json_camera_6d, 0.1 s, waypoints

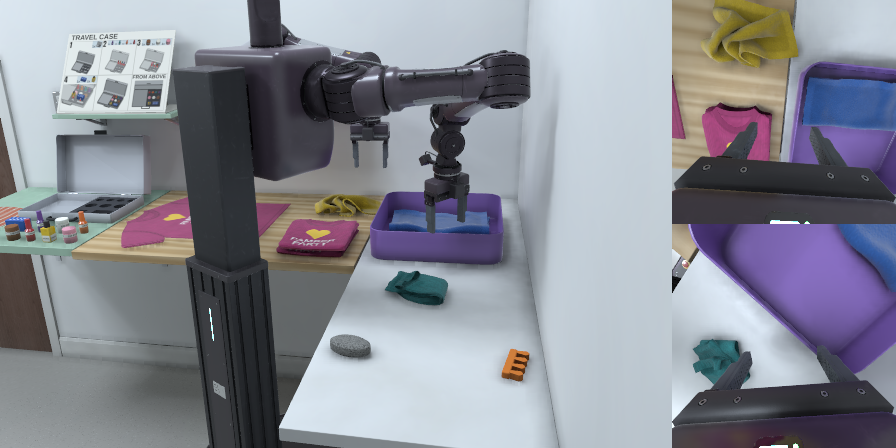R 278 -4 1547, 6 92 38, 82 -26 51, 93. L 104 -181 1839, 4 94 33, 98 3 -21, 74. Base. Camera 645, -4 -94 -33
{"right": {"position": [0.278, -0.004, 1.547], "rotation": [-0.573, -0.285, 0.768, 0.818, -0.264, 0.512], "gripper": 0.093}, "left": {"position": [0.104, -0.181, 1.839], "rotation": [0.213, -0.333, 0.918, 0.976, 0.034, -0.215], "gripper": 0.074}, "base": [0.000, 0.000, 0.000]}

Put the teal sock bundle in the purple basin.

{"right": {"position": [0.238, 0.046, 1.469], "rotation": [-0.779, -0.185, 0.599, 0.625, -0.298, 0.722], "gripper": 0.093}, "left": {"position": [0.104, -0.181, 1.838], "rotation": [0.213, -0.341, 0.916, 0.976, 0.031, -0.216], "gripper": 0.074}, "base": [0.000, -0.001, 0.000]}
